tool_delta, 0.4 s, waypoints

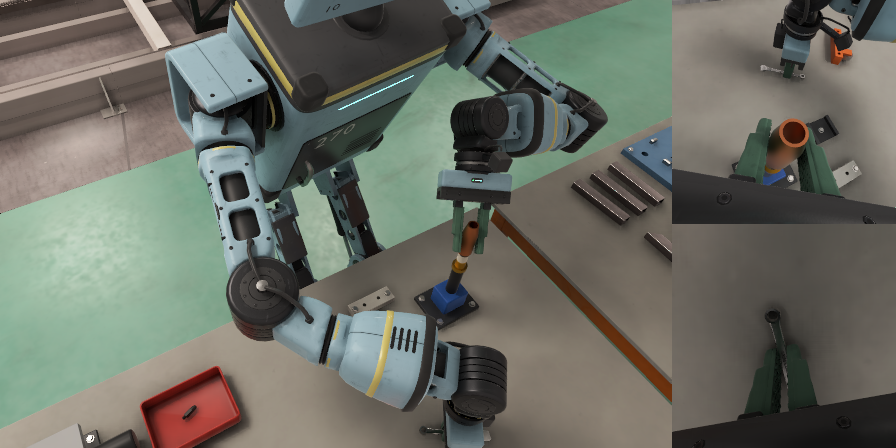R 199 859 267, -1 100 0, 9 0 100, 8. L 229 670 506, -7 65 -75, -100 0 9, 25. Base. Camera 1691, 1 77 63, 100 -2 0

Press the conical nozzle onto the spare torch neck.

R500500500500500500520 L500500500500500500475 B500500500
